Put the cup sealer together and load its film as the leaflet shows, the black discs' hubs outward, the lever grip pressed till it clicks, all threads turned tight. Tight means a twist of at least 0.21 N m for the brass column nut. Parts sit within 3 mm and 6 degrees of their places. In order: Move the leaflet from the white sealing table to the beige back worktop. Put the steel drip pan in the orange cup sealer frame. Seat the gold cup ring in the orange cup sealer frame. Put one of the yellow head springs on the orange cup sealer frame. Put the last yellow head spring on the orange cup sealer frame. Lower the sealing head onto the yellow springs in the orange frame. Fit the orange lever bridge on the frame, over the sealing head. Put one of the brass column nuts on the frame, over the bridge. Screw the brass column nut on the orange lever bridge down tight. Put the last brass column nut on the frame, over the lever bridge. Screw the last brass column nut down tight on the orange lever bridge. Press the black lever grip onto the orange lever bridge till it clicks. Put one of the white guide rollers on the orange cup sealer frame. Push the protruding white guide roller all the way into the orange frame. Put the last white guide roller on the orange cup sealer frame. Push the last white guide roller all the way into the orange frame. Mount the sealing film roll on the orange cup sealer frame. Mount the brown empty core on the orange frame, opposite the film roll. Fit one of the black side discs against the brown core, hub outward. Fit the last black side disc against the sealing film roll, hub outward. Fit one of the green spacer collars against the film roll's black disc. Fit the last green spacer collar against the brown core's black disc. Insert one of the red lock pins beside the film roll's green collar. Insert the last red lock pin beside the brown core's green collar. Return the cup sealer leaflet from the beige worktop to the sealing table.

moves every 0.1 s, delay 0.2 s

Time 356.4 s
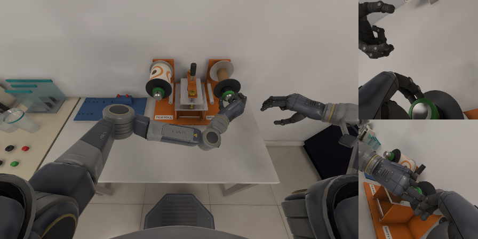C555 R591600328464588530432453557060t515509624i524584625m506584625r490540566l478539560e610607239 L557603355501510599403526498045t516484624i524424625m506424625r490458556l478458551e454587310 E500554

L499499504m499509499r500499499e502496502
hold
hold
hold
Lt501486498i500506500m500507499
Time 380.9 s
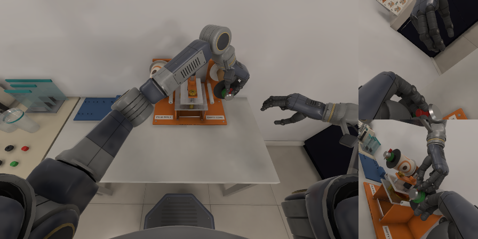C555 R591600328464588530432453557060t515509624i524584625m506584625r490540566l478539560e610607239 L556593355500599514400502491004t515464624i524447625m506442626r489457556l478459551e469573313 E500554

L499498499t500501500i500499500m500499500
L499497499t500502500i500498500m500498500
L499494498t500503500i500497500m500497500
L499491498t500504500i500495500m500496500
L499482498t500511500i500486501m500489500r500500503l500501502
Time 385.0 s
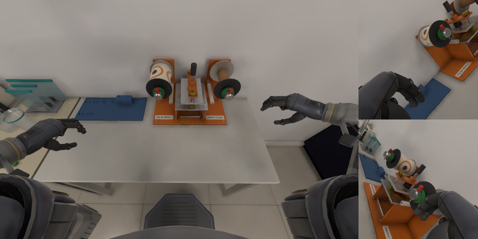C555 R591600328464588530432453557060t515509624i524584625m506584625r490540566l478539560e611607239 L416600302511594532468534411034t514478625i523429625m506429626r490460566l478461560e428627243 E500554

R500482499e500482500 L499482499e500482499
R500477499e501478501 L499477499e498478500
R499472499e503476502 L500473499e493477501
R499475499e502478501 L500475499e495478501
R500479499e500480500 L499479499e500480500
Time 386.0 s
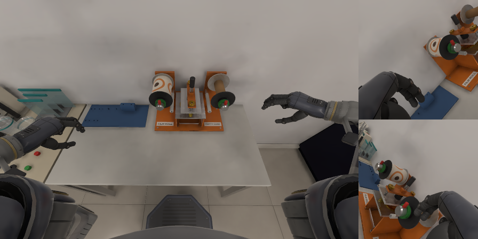C555 R591598328464588530432453557060t515509624i524584625m506584625r490540566l478539560e611606240 L416598302511594532468534411034t514478625i523429625m506429626r490460566l478461560e425626242 E500554

R500480498e499480500 L499480498e502480500
R500485498e497482499 L499486498e508482499
R499493499 L500494499e507491499
hold
hold
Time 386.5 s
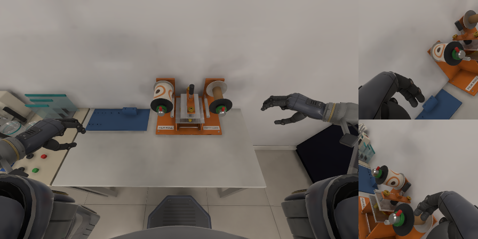C554 R591600328464588530432453557060t515509624i524584625m506584625r490540566l478539560e610607239 L416600302511594532468534411034t514478625i523429625m506429626r490460566l478461560e428627242 E500554

hold
hold
R500499498
B498496499
B495486496
B491475493
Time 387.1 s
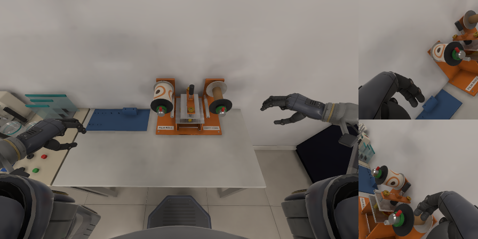C555 R591600328464588530432453557060t515509624i524584625m506584625r490540566l478539560e611607239 L416600302511594532468534411034t514478625i523429625m506429626r490460566l478461560e428627242 E500554

B486464491
B482455489
B479448486
B478444485
B477442485
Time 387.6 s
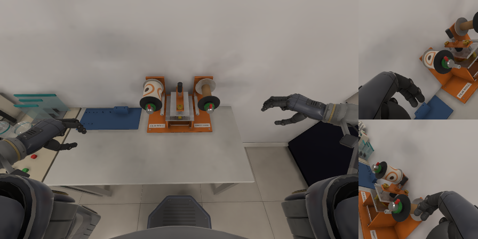C555 R592600328464588530432453557060t515509624i524584625m506584625r490540566l478539560e612607238 L417600302512594532468534411034t514478625i523429625m506429626r490460566l478461560e429627241 E500554

B477442485
B477444485
B479449486
B482455487
B486463490
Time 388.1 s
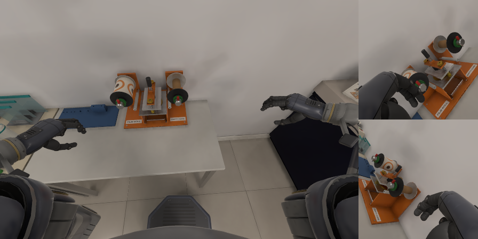C555 R591600328464588530432453557060t515509624i524584625m506584625r490540566l478539560e613607237 L416600302511594532468534411034t514478625i523429625m506429626r490460566l478461560e430627241 E500554

B490473493
B494484496
B498493498
B501494497
B504486494
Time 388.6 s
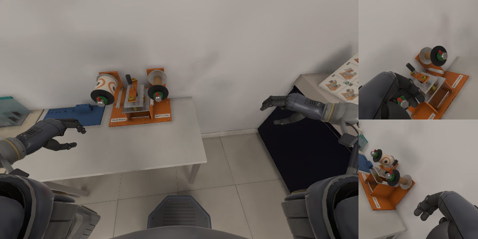C554 R590600328463588530432453557060t515509624i524584625m506584625r490540566l478539560e609607240 L415600303511594532468534411034t514478625i523429625m506429626r490460566l478461560e426627242 E500554

B506475490
B508466486
B509458482
B511451479
B512446477
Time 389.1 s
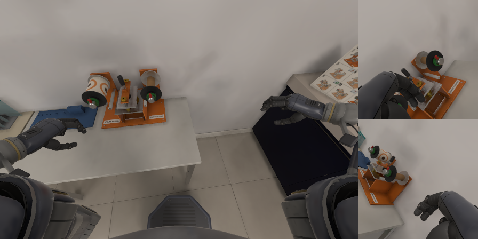C554 R592600328464588530432453557060t515509624i524584625m506584625r490540566l478539560e615607239 L417600303512594532468534411034t514478625i523429625m506429626r490460566l478461560e432627243 E500554

B513442475
B513440474
B513438474
L501499498 B513438474
B514440474
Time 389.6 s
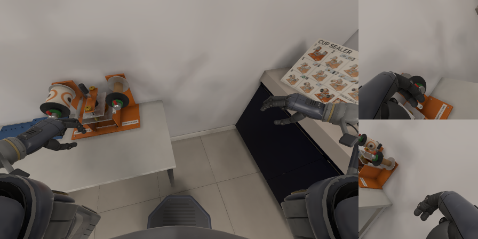C555 R592600328464588530432453557060t515509624i524584625m506584625r490540566l478539560e615607239 L416600302512594532468534411034t514478625i523429625m506429626r490460566l478461560e431627243 E500554

B513443475
B512447477
B510454480
B509461483
B507469487
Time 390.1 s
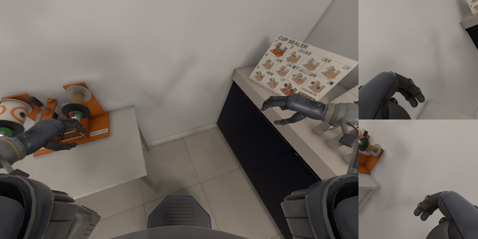C555 R591600328464588530432453557060t515509624i524584625m506584625r490540566l478539560e610607239 L416600302511594532468534411034t514478625i523429625m506429626r490460566l478461560e427627241 E500554

B505477491
B503487494
B502495497
B506497497
B514495494
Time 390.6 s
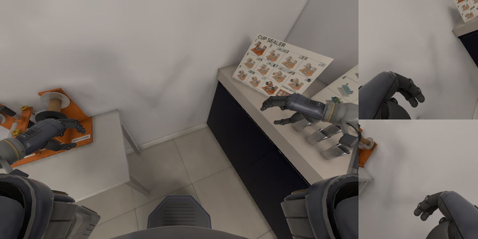C555 R591600328463588530432453557060t515509624i524584625m506584625r490540566l478539560e609607239 L415600302511594532468534411034t514478625i523429625m506429626r490460566l478461560e426627241 E500554

B523491489
B531487485
B539483482
B545480478
B550478475
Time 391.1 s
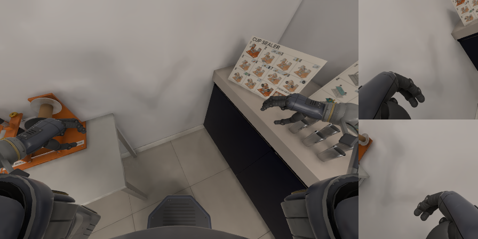C554 R592599329464588530432453557060t515509624i524584625m506584625r490540566l478539560e612607242 L416600303512594532468534412034t514478625i523429625m506429626r490460566l478461560e429627246 E500554

B554476474
B557475473
B558474471
B558474471
B558474472
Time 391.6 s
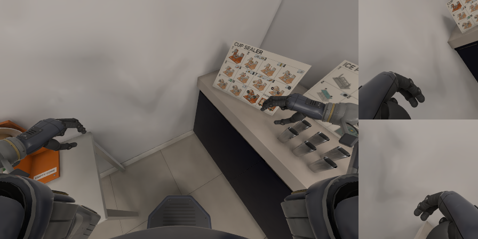C554 R592600328464588530432453557060t515509624i524584625m506584625r490540566l478539560e611607240 L416600303512594532468534411034t514478625i523429625m506429626r490460566l478461560e428627242 E500554

B556475473
B552477474
B547479477
B542482480
B535485483
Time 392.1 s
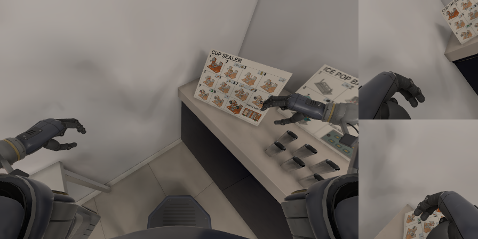C555 R591600328464588530432453557060t515509624i524584625m506584625r490540566l478539560e611607240 L416600302511594532468534411034t514478625i523429625m506429626r490460566l478461560e428627244 E500554

B527488486
B519492490
B511496495
hold
hold
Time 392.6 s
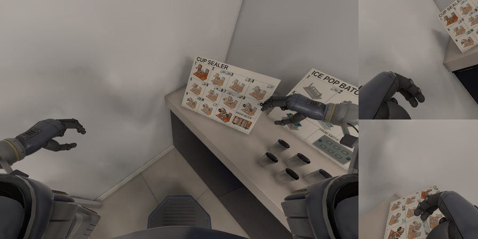C555 R591600327464588530432453557060t515509624i524584625m506584625r490540566l478539560e610607238 L416600302511594532468534411034t514478625i523429625m506429626r490460566l478461560e427627240 E500554

hold
hold
hold
R498497511497505500500t500503500i500497500m500497500
R494493520494511499500t500512500i500489500m500488500
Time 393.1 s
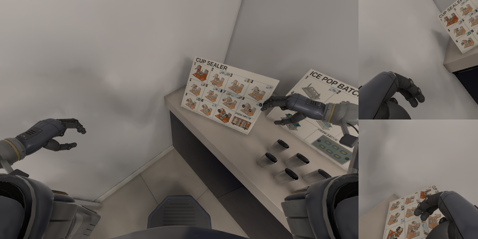C554 R592600328464588530432453557060t515509624i524584625m506584625r490540566l478539560e611607240 L416600303511594532468534411034t514478625i523429625m506429626r490460566l478461560e428627242 E500554

R491490525493514498500i500488500m500488500
R490489529492515498500t500511500i500489500m500490500
R491489531491516498500t500504499i500497499m500498499r500500499e516479520
R491489531492516498500t500501500i500497500m500497500r500500499e515476522
R491489531492517498500t500501500i500498500m500498500e513476526
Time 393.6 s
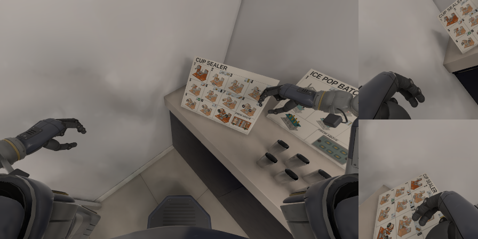C554 R588596341472593525446463576034t515522625i524571626m506571625r490540566l478539560e617600248 L416600302511594532468534411034t514478625i523429625m506429626r490460566l478461560e427627242 E500554

R491490531491517498500t500510498i499494499m500494499r500500498l500500498e511474530
R491490531491516498500t500503500i500499500m500499500r500500501l501500500e509470533
R491489532492516498500t500499500i500502500m500501500r500500501
R491489532492517498500l500500501
R492489531492517498500
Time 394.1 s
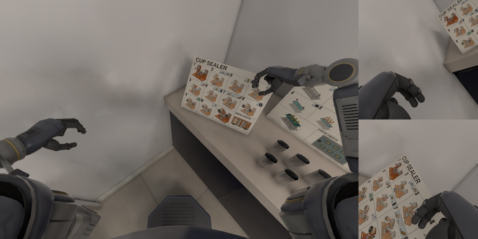C555 R584591358482597515471480594025t515527624i523567625m506568625r490540565l479539559e622584265 L416600302511594532468534411034t514478625i523429625m506429626r490460566l478461560e427627242 E500554

R492490531492516498500
R491490531491516498500
R491489531491516498500e482467540
R491489531492516498500e477468539
R492489531492516498500e472471537
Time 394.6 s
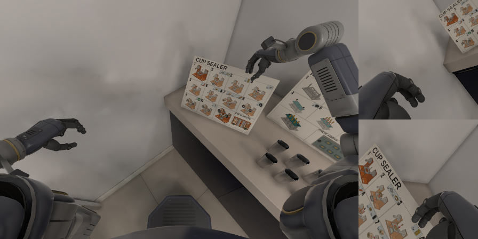C555 R580586374488599504499496600030t515524624i523570625m506569625r490540566l478539560e618571283 L416600302511594532468534411034t514478625i523429625m506429626r490460566l478461560e427627242 E500554

R492490531492516498500e466471537
R492490531492517498500
R491492531492516498500
R490500527492515498500
R490509520493513498500
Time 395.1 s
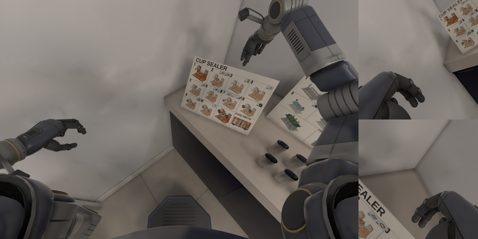C555 R575581394490599489533514594030t515524624i523570625m506569625r490540566l478539560e595552307 L416600302511594532468534411034t514478625i523429625m506429626r490460566l478461560e428627241 E500554

R492518507496508498500
R495521496499503499500
R499514494500501500500
hold
hold
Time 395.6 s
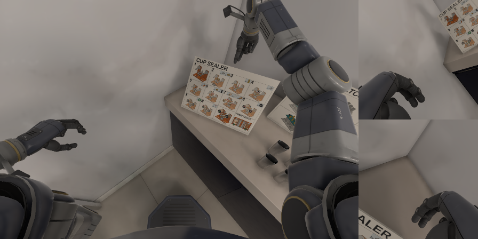C555 R571588399490598482548521585030t515524624i523570625m506569625r490540566l478539560e585552312 L416601302512594532468534411034t514478625i523429625m506429626r490460566l478461560e429627241 E500554

hold
hold
hold
R499507495t500504500i500496500m500496500
R498515492
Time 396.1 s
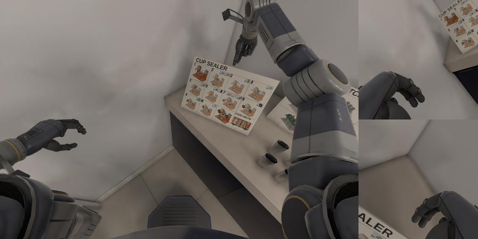C555 R570588399490598482548521585030t515524624i523570625m506569625r490540566l478539560e584552312 L416600302511594532468534411034t514478625i523429625m506429626r490460566l478461560e428627241 E500554

R497519491i500496500m500496500
R496517492t500503500i500496500m500496500
R497514493i500496500m500496500e507506496
R498510494t500503500i500496500m500496500e505504497
R499504496t500503500i500496500m500496500
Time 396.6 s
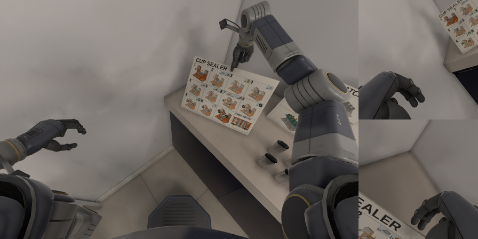C555 R569596396490598482548521585020t515529624i523564625m506563625r490540566l478539560e589558310 L416600302511594532468534411034t514478625i523429625m506429626r490460566l478461560e428627241 E500554

Rt500503500i500496500m500496500
Rt499503500i500496500m500496500
Rt499503500i500496500m500496500
Rt500503500i500496500m500495500
Rt500503500i500495500m500495500
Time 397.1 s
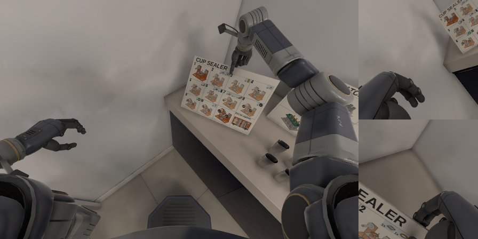C555 R568598395490598482548521585009t515533624i523558625m506557625r490540566l478539560e590558310 L416600302511594532468534411034t514478625i523429625m506429626r490460566l478461560e428627241 E500554

Rt500504500i500495500m500496500
Ri500496500m499500500
Rt500501500i500499499m500499499
Rt501510497i498495498m499494497r500500499l501500499
Rt502520492i497490495m499488494r500500497l501500497
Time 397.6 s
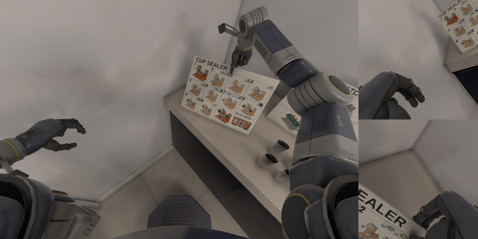C555 R568598395490598482548521585001t515537624i524553626m506553625r490540566l478539560e590558310 L416600302511594532468534411034t514478625i523429625m506429626r490460566l478461560e428627241 E500554

Rt503526488i497486494m499486493
Rr500500497l501500497
Rm500486492r500500497
R501498498i495487494r500500497l501501498
Rr500500497l500500498
hold
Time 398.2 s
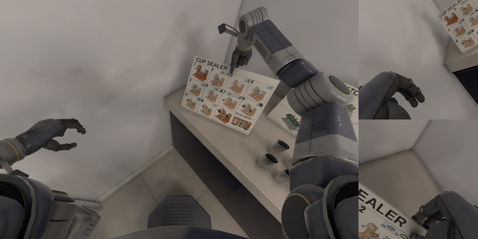C555 R568598395490598481548521585000t515539624i525551625m505552625r490540561l479539555e590558310 L416600302511594532468534411034t514478625i523429625m506429626r490460566l478461560e428627241 E500554

R500499499i496486494r500501497l500500498
R498497495
R495492489
R492488484r499501499l500501499
R491486481
